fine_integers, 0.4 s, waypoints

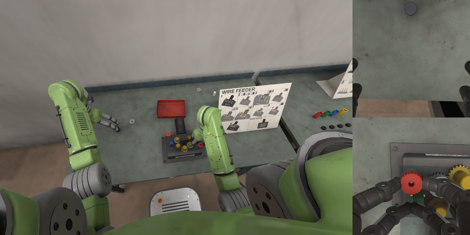R 366 -175 124, 0 0 -100, -4 100 0, 19, tips 18 -17 145, 18 18 145, -18 4 145, -18 -5 146. L 468 310 222, 0 0 -100, 0 -100 0, 126, tips 18 74 147, 18 -74 147, -18 -74 147, -18 74 147. Base. Head -8 58. Camera 102 -9 828, 52 -7 -85, -14 -99 0
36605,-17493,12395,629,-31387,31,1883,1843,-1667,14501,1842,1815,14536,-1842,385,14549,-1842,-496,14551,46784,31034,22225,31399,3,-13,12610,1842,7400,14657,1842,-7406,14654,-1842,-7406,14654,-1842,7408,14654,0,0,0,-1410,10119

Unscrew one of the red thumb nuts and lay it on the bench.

36107,-16473,12453,9775,-29829,57,390,1842,1619,12487,1842,-2788,11354,-1842,-4073,10608,-1842,3988,10671,46756,31015,22245,31395,2,-7,12610,1842,7400,14657,1842,-7406,14654,-1842,-7406,14654,-1842,7408,14653,3,0,-1,-1431,10093
